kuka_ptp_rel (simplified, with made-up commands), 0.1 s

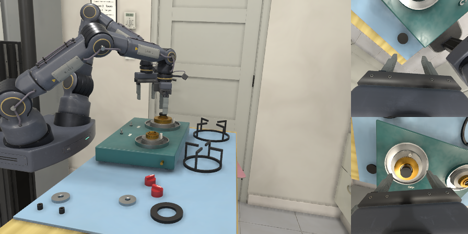R joints -36 63 16 53 -28 81 32, 486 166 1013, -1 0 -100, 38 -93 0, 93. L joints -21 4 -34 112 -20 62 -52, 356 330 1028, 0 0 -100, -74 -67 0, 67. Torso joints 531. Base. Camera 763 -989 1274, -18 95 -24, 98 20 5

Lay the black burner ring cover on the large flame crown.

R: PTP_REL {A1 2.16, A2 -2.37, A3 -0.23, A4 2.86, A5 -0.01, A6 -0.89, A7 -1.52}
R: GRIP(98.9)
